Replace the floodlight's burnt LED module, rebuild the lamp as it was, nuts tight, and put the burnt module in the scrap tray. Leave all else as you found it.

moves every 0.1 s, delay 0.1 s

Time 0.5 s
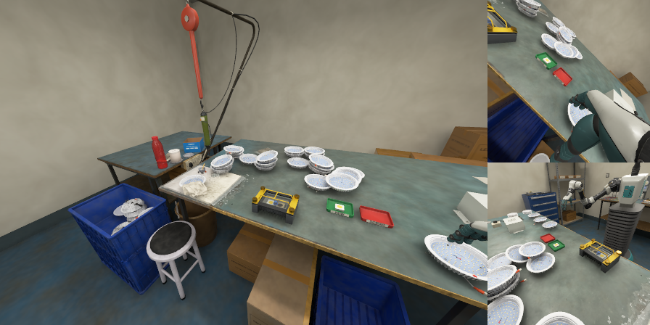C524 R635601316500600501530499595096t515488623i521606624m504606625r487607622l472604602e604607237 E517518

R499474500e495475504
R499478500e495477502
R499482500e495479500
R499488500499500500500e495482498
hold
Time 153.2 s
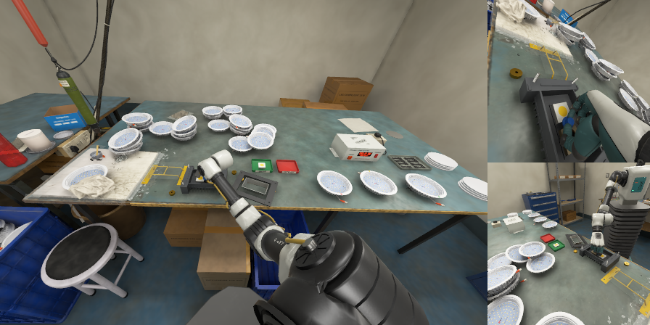C541 R459651392494600506430491571003t517533607i518559609m506544569r490540561l479539555e520622306 E455538

Rt503518489i504481487m500500497r500500497l500500498
Rt502517490i503483488m500500497l500500498
Rt502520488i504480486m500500497r500501497l500500498
Rt503523485i505478483m500500497l500501498
Rt503525483i505476481m500501498
R499497499t504529478i506473476m500501498r499501499
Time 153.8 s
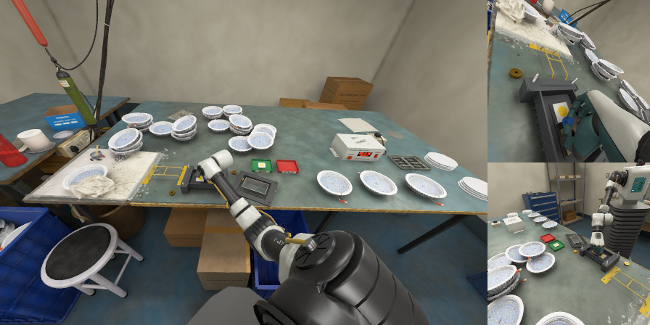C541 R459651392494600506430491571003t517533607i518559609m506544564r491541557l479540552e520622306 E455538

R500495499t505530477i507472475m500501499l500501499
R500493499t505529479i507472477r499501499
R499490499i507472476r500502499
R499488499t505530476i507471474l500501500
R499486499
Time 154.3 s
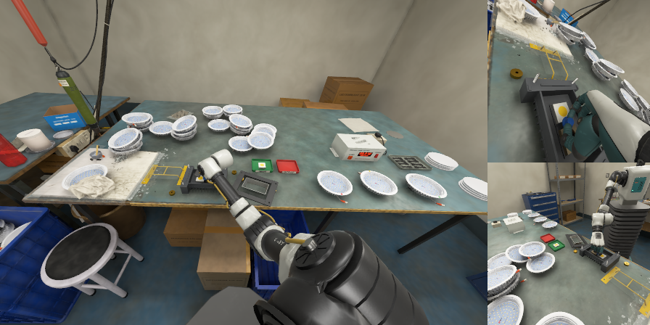C541 R459650391494600506430492571003t517534607i518560609m506545563r490543556l478541551e520622306 E455538

R500487499
R500492499t504528478i507472475
R500490500t503524482i506474479m500501499r500501499l500500499
R500487499t502520486i505477483m500501498r500501498l500501498
R501486499t502516489i504481487
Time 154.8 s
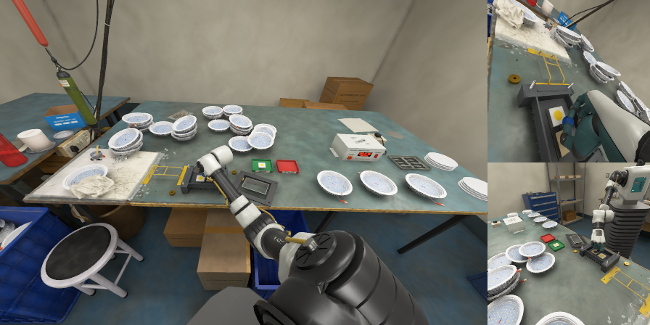C541 R459644392494600506430491571003t518534607i518560609m506546562r490544555l478542550e520621308 E455538

R501488498t501514491i503484489
R500491499m500500501r499500501l500500501
R500494499
hold
hold
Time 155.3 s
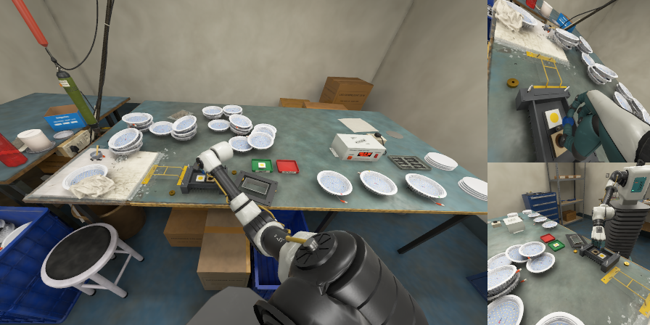C541 R459641392494600506430491571004t517534606i520559608m506546562r489544555l477543550e519621309 E455538

hold
hold
R509496506500503500500t502511494i500487492l501499500
R520494515500507500500t502509496i500489494
R532492525500510500500t502508496i502490495
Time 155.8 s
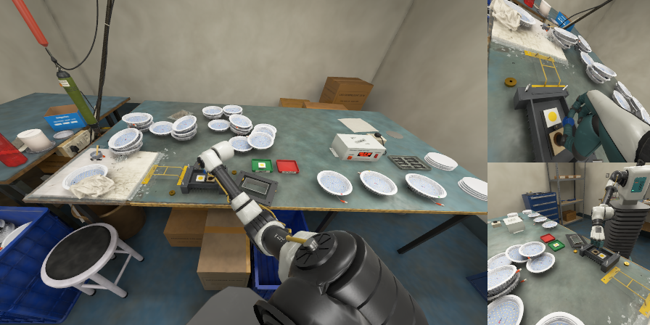C541 R464640396494600506434491575004t518533607i518559608m506546562r489544555l478542550e522620310 E455538

R539491530500512500500t501507497i502492496
R542490532501514500500t500506497i501493496
R542491533501515500500t500505497
R540496531500516500500m500499501
R538502530500517500500t500505498i501494497
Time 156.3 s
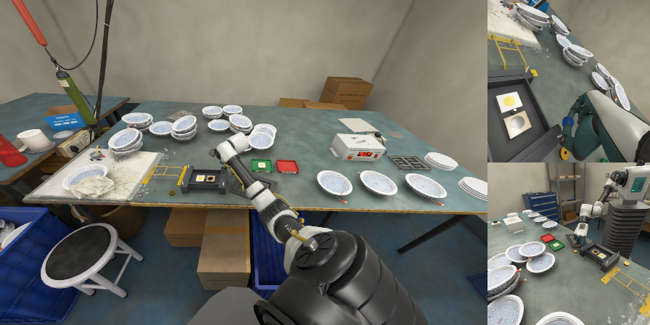C541 R485638413496600507455492589004t518533607i518559608m506545562r489544555l478542550e532613318 E455538

R534510526501514500500
R530517523501510499500i501493496
R525530518501506499500t501507497
R519539514i502492496
R512541508t501508496i502491495
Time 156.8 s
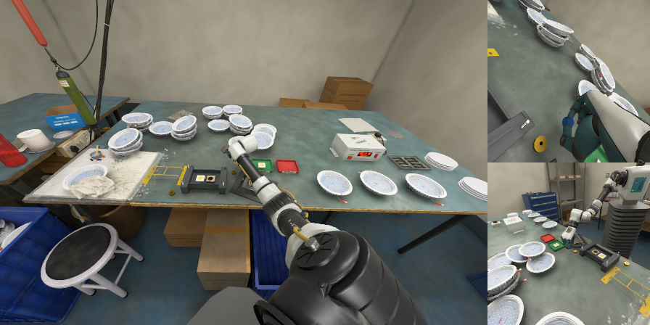C541 R497650423497600508467491594004t518533607i518559608m506545563r489544555l478542550e534611320 E455538

R505532503t501509496
R501521500t501510495i502490494
R500510499t500507497i501492496
R500503498t500502499i500497499
R500499498500500500500t500499500i499501500
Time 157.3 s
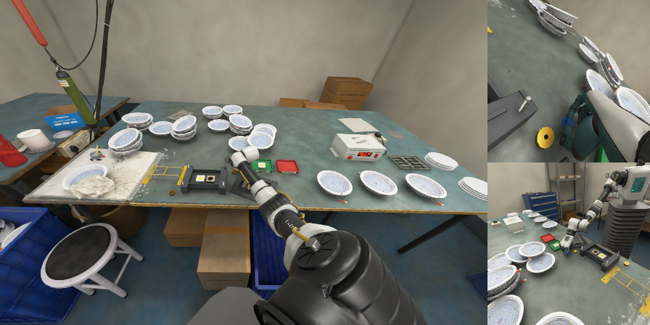C541 R499660424497600509467491594004t518533606i519559609m506545563r489544555l478542550e531611320 E455538

Rt500496500i500503500
Rt500494502i500505500
Rt500495501
Ri500502500
Rt500497500
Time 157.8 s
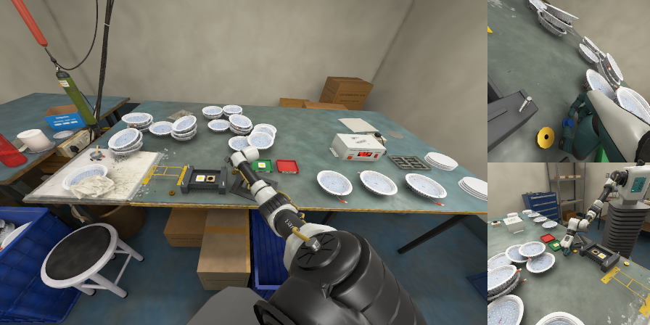C541 R499660424497600508467491594011t518528607i518564609m506545563r489544555l478542550e531611320 E455538

hold
hold
hold
hold
hold
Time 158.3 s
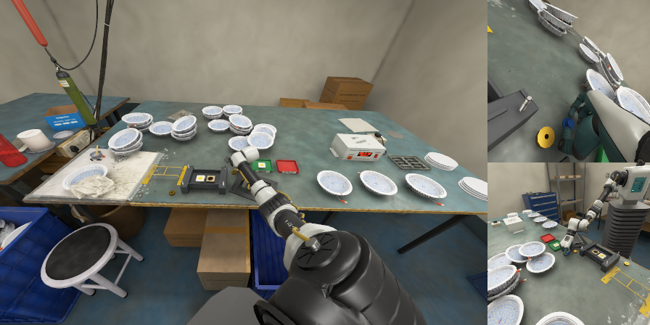C541 R499661424497600508467491594012t518527606i518564609m506545563r489544555l478542550e531611320 E455538

hold
R500491499t501499501
R500482499
R500471499t500501501i499501500m500499503r500499502l500499501
R500468498t499502500i499501499m500500506r500498506l501498505
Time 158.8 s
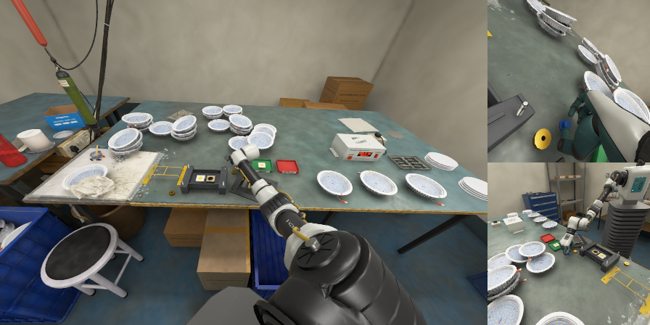C541 R499655424497600508467491594013t518526607i518564609m506544564r489543556l478542550e533611320 E455538

R500471498m500500506r500498504l501499504
R500479499m500500506r500498506l501499506
R500488499m500499505r500499505
R500494499m500499504r500499505l501499504
Rm500500503r500500502
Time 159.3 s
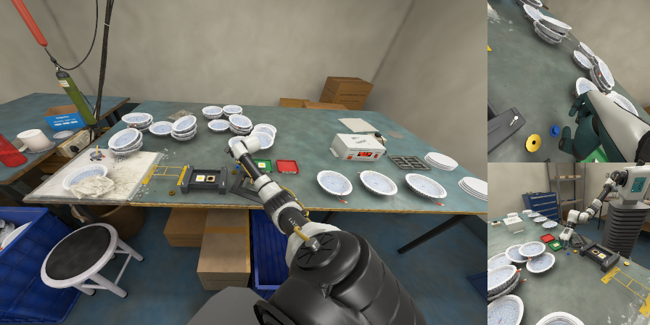C541 R499647424497600508467491594011t517528607i517565608m506543573r490540565l479539558e535609322 E455538

Rt500501500r500500502
Rl500500501
Rt500500501i499501502
Rt501493509i498509511
Rt501479516i497524517
Rt498466515i498532513
Rt498467507i500526505
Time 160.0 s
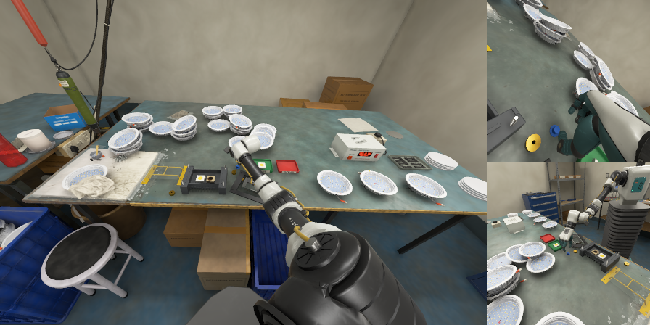C541 R499647424497600508467491594052t517502624i514595625m506544574r490540566l478539560e535609322 E455538

Rt498480501i501517499
Rt499491499
Rt499497499
hold
R500494498
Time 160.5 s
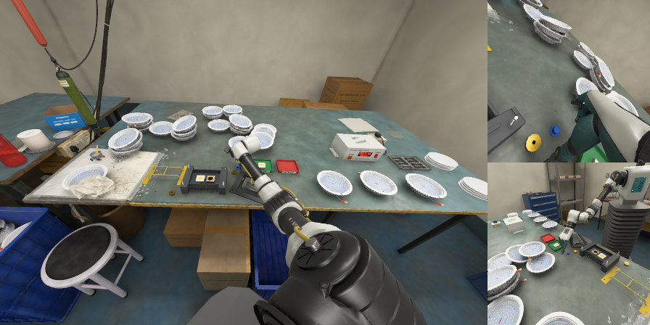C541 R499647424497600508467491594072t515488623i515606624m506544574r490540566l478539560e535609322 E455538

R499486497
R496479494
R490476488
R485479482500501500500t500517502i500488502
R481484478499503500500
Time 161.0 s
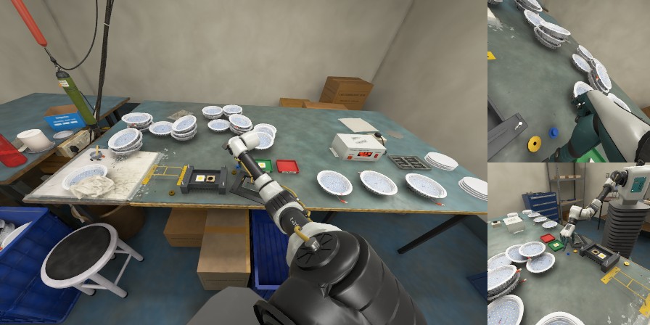C541 R494638419497600509468491594060t515496624i515599625m506544574r490540566l478539560e536610321 E455538

R478490476498506500500t500515501i500487501
R475494473497510500500t500511500i500489500
R474498472497512500500t500512500i500489500
R473500471497511499500t500506500i500489500
R473502470497510499500t500504500i500491500
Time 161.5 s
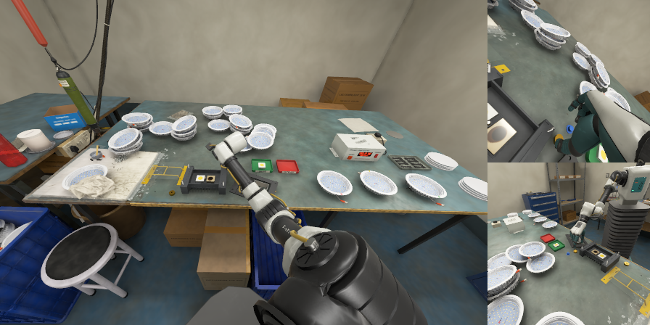C541 R482637406499600504484496599034t515513625i515581626m506544574r490540566l478539560e525616315 E455538

R473503469497510499500t500502500i500496500
R474504471498509500500i500497500
R476503474498507500500t500503500
R481503479498506500500i500495499
R486501484499505499500t500508499i500490499m500500498r500500498l501500498
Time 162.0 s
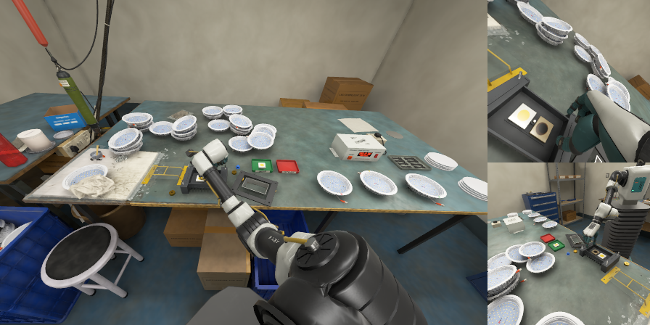C541 R470639394499600501498499600028t515516625i515575625m506544574r490540566l478539560e512621306 E455538

R491500489t500501500i500501500m499500500r501500500l501500500
R495499493499501500500
R498499496i500505500m500500501r500500501l500500501
hold
hold
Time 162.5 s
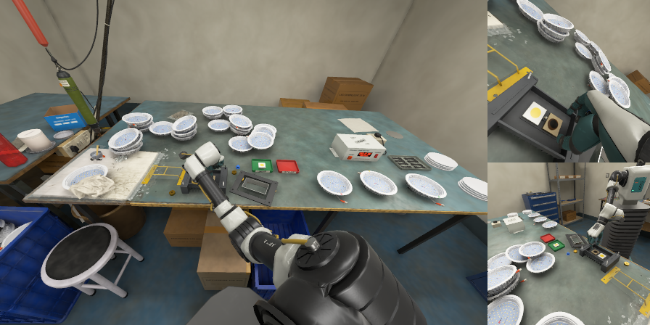C541 R468640391500600500500500600028t515517625i515576625m506544574r490540566l479539560e509622304 E455538

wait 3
R494505500
R489511501501501499500
R490515500
R496515500
R500515499
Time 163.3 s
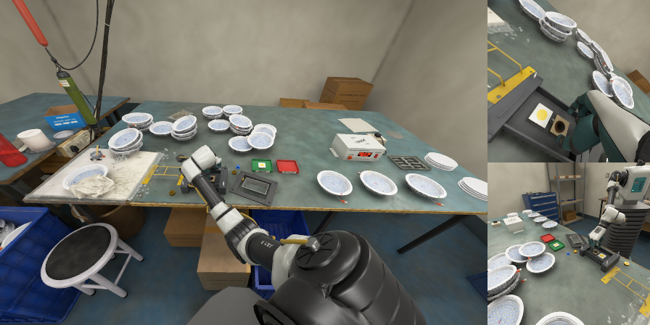C541 R465647392501600500501500600028t515517625i515576625m506544574r490540566l479539560e506622302 E455538

R500514499
R500507499
R500502498
hold
Rt500507500i500496501
hold
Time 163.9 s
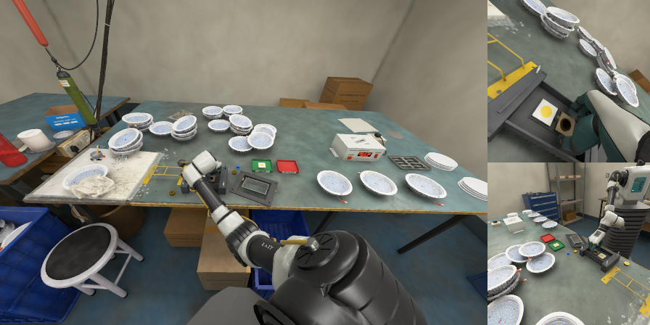C541 R465650392501600501501499600027t515517625i515576625m506544574r490540566l479539560e507622301 E455538

Rt500507500i500496500
Rt500501499i500493499
Rt500505499i500494499
Rt501512498i501489498m500500498r500500498l500500498
Rt501519496i502485496m500500497r500500497l501500497
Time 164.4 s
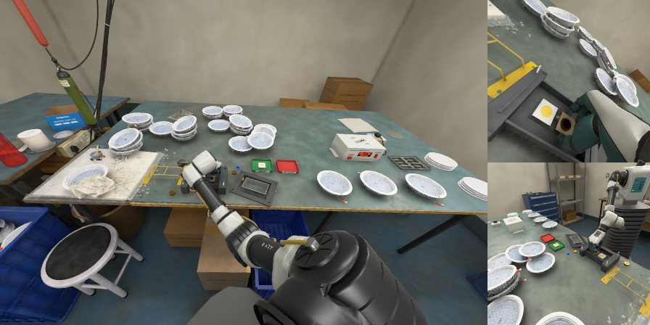C541 R465650392501600500501499600022t515520625i515571626m506544574r490540566l479539559e507622301 E455538

Rt501519496i502484496m500500497
Rm500500497r500500497l501501497
Rm500500497r500500497
Rm500500497l500500498
Rm500500497r500500497l500500498
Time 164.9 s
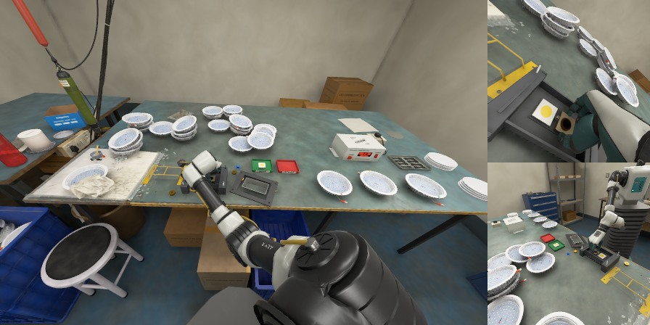C541 R465650392501600501501499600021t515521625i515571625m506544569r490540561l479540555e507622301 E455538

hold
Rm500500497r500501497l500501498
R500491499
R501478500m500500497r500501498l500501498
R508464502
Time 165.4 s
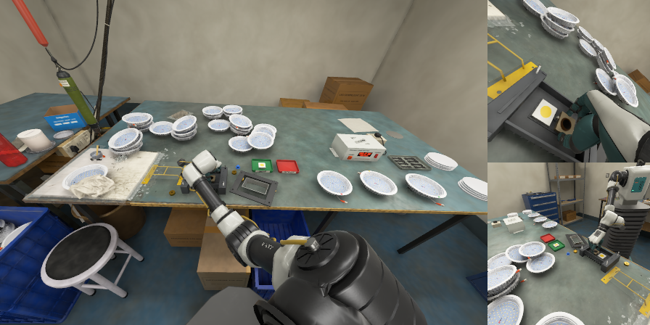C541 R465647392501600500501500600021t515521625i515571625m506544565r490541558l479541552e506622302 E455538

R520456505
R534459509m500501499r499501499l500501499
R545471512
R552484515
R555494516r500502499
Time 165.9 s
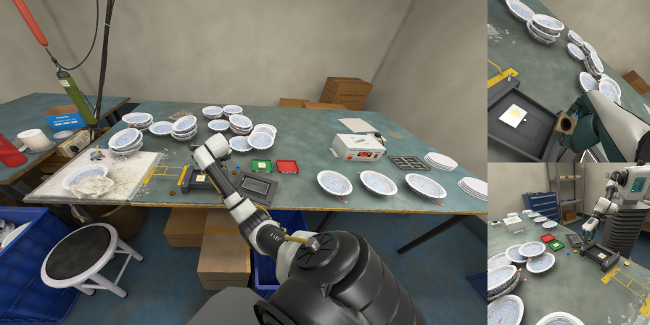C541 R486631398501600501501499600021t515521625i515571625m506545563r490542556l478542551e521619311 E455538

R555500516
R554503515
R554505515
R555505516
R556506516
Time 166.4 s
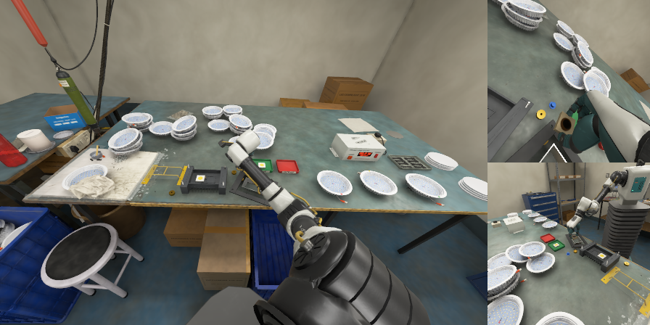C541 R513634407501600500501500600021t515521625i515571625m506545563r490543556l478542551e553610316 E455538

R555505516
R554505515
R554505516
R555506516
R554505516
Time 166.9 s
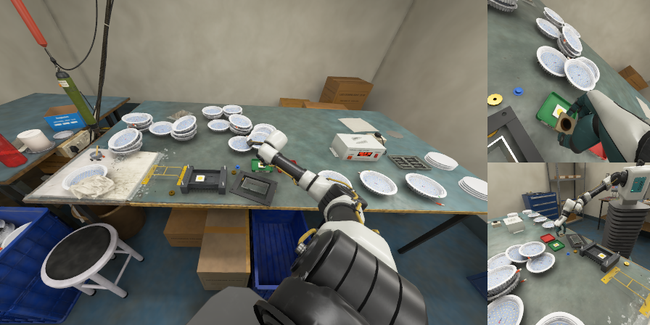C541 R541638415500600500501500600021t515521625i515571625m506545563r490543556l478542551e576591317 E455538

R555506516
R555507516
R550508513
R543508511
R529508507
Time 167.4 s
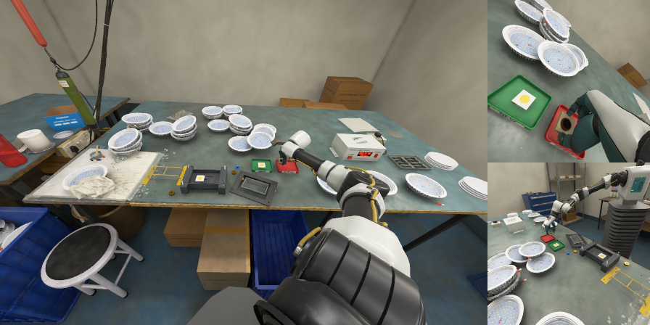C541 R565643423500600500501500600021t515521625i515571625m506545563r490543556l478542551e580582318 E455538

R515506503
R505503500500500500500
R501500498
hold
hold
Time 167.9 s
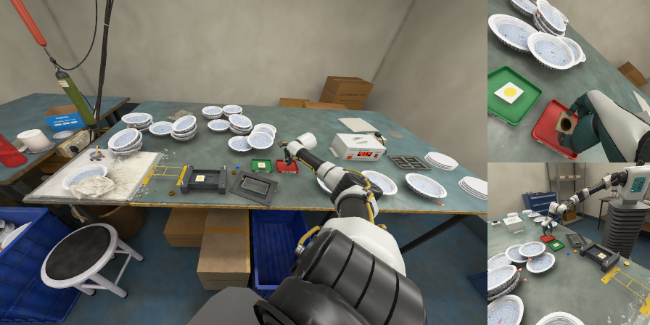C541 R568645424500600500501500600021t515521625i515571625m506545563r490543556l478542551e579585319 E455538

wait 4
R500497497
hold
hold
hold
R494505500501501500500
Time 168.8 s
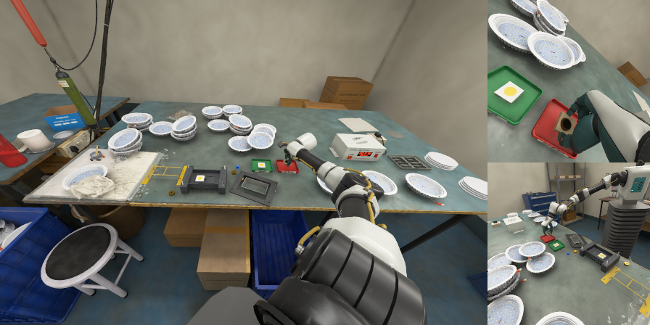C541 R568645423500600500501500600021t515521625i515571625m506545563r490543556l478542551e579585318 E455538

R489514502
R489521502
R494520501
R498514499
R499508497t501514497i501488497
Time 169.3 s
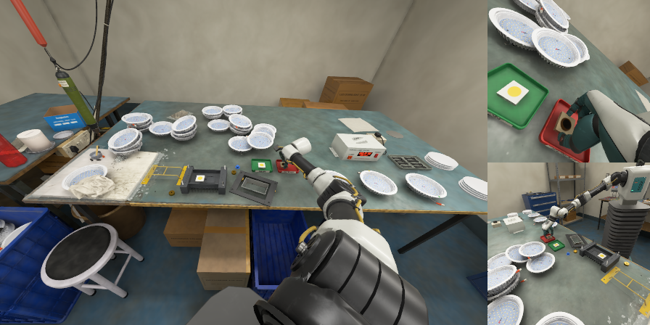C541 R565654425500600501502499600021t515521625i515571625m506545563r490543556l478542551e570595319 E455538

R500501498t500505499i500496499
Rt500499500i500501500
Rt500496500i501503500
Rt500495500i501504500
Rt500493500i500507500m500499505r500498504l500498504
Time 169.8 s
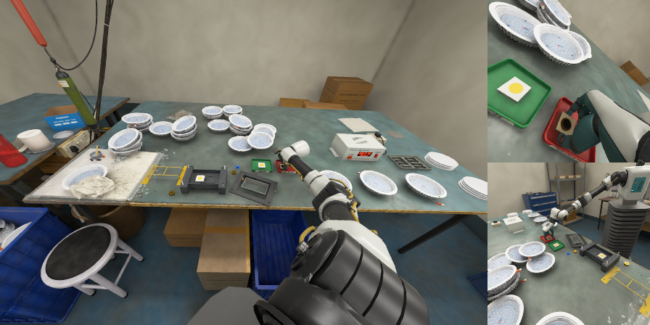C541 R565655425500600501502499600025t515519625i515574625m506545563r490543556l478542551e569595319 E455538

Rt500496500m500499506r500499503l500499503
Rm500500506r500498507l501498506
Ri500501500m500500506r500499504l500500503
Rm500500505r500500504l500500503
Rr500500502l500500502
